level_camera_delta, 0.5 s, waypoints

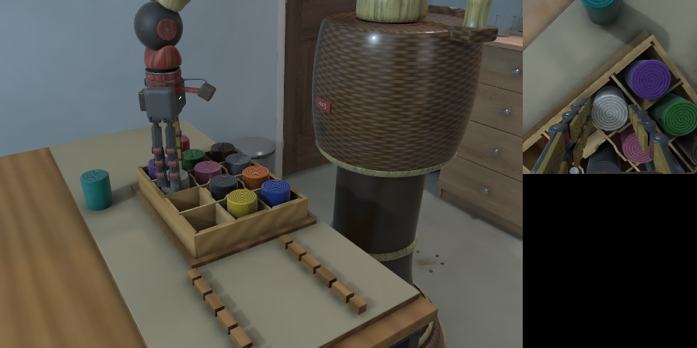R -178 397 800, 0 100 1, 10 -1 99, 54. Base. Camera 1257, 0 45 89, 100 0 0

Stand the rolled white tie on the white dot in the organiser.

R500501500500500500520 B500500500
